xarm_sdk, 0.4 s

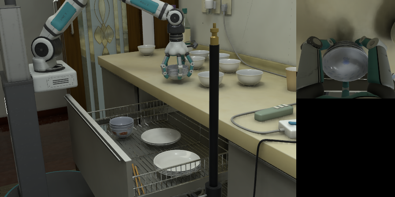R 566 -347 302, 0 0 -100, -80 -61 0, 89, tips 0 -54 146, 49 -16 146, 30 41 147, -30 42 146, -50 -16 147. Base. Camera -207 -1785 695, 38 88 -30, 91 -41 -5
arm.set_servo_cartesian([566.4, -347.0, 301.5, -180.0, 0.0, -52.7])
arm.set_gripper_position(478)
arm.move_thumb(0.0, -54.4, 146.4)
arm.move_index(48.9, -15.8, 146.4)
arm.move_middle(29.9, 41.4, 146.7)
arm.move_ring(-30.3, 42.2, 146.4)
arm.move_little(-50.2, -15.9, 146.7)
base.move(0.0, 0.0, 0.0)

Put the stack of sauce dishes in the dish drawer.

arm.set_servo_cartesian([486.0, -360.2, 320.7, -179.9, 0.0, -59.2])
arm.set_gripper_position(399)
arm.move_thumb(0.0, -42.2, 144.6)
arm.move_index(30.6, -9.4, 142.6)
arm.move_middle(18.9, 25.7, 142.9)
arm.move_ring(-19.2, 26.3, 142.6)
arm.move_little(-31.3, -10.8, 142.7)
base.move(-0.1, -0.2, 0.0)
